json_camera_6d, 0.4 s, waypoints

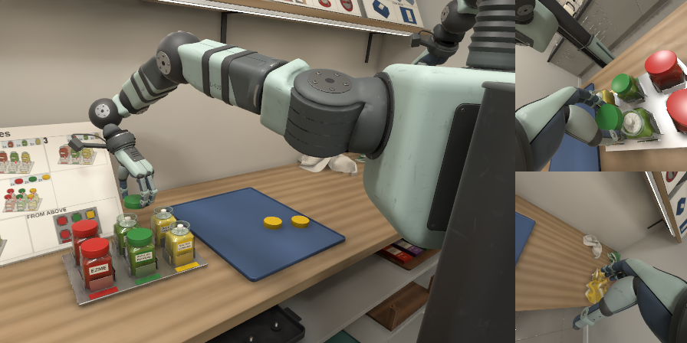R 390 -190 896, -7 94 33, -4 -33 94, 81, tips 13 -10 103, 18 89 104, 3 90 105, -11 90 102. L -277 63 820, -10 93 34, -89 -24 40, 45, tips 12 -10 105, 20 -67 105, 5 -68 105, -8 -36 47. Base. Camera 485, 7 -94 -33
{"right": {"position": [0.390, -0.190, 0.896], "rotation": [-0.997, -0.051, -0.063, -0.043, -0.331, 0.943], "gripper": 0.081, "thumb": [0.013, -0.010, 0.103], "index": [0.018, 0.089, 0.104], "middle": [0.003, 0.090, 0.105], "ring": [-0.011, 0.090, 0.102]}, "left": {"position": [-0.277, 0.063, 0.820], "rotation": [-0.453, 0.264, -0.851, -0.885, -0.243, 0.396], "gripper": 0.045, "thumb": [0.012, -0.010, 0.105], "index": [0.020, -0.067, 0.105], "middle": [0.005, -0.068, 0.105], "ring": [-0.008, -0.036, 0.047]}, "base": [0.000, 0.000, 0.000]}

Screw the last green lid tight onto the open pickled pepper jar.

{"right": {"position": [0.390, -0.190, 0.895], "rotation": [-0.997, -0.051, -0.064, -0.043, -0.333, 0.942], "gripper": 0.081, "thumb": [0.013, -0.010, 0.103], "index": [0.018, 0.089, 0.104], "middle": [0.003, 0.090, 0.105], "ring": [-0.011, 0.090, 0.102]}, "left": {"position": [-0.287, 0.085, 0.815], "rotation": [-0.455, 0.266, -0.850, -0.868, -0.345, 0.357], "gripper": 0.030, "thumb": [0.014, -0.029, 0.102], "index": [0.019, -0.058, 0.104], "middle": [0.006, -0.059, 0.103], "ring": [-0.008, -0.036, 0.047]}, "base": [0.000, 0.000, 0.000]}
